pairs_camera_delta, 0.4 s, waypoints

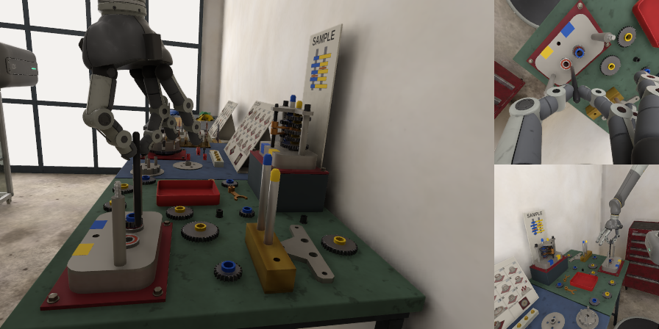R -169 -33 450, -2 95 32, 57 -25 79, 4, tips 0 -16 175, 30 97 176, 0 11 177, -30 97 176. Base. Camera 300, 8 -97 -25

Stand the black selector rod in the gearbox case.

position x=-54 y=+1 z=+6 rotation rx=+1.3 ry=-11.9 rz=-2.4 grip=-4 thumb thumb_x=+0 thumb_y=+21 thumb_z=-10 index index_x=+0 index_y=+0 index_z=+0 middle middle_x=+0 middle_y=-32 middle_z=-18 ring ring_x=+0 ring_y=+0 ring_z=+0
